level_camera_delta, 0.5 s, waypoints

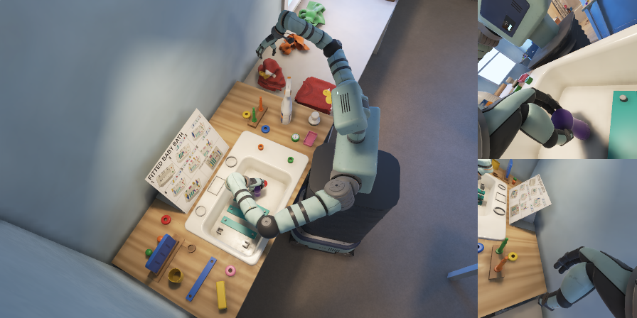R 47 1204 1214, 0 100 0, -98 0 -19, 50, tips 12 8 105, 18 71 106, 3 71 105. L -28 1520 632, 3 100 1, -89 3 -46, 33, tips 13 -16 104, 19 -63 105, 4 -62 105. Base. Camera 1597, -7 88 47, 100 8 0

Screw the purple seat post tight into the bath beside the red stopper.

R499500500500500500500t500500500i500501500m500500500 L498502501503624502485t499481495i499516496m500509497 B500500500
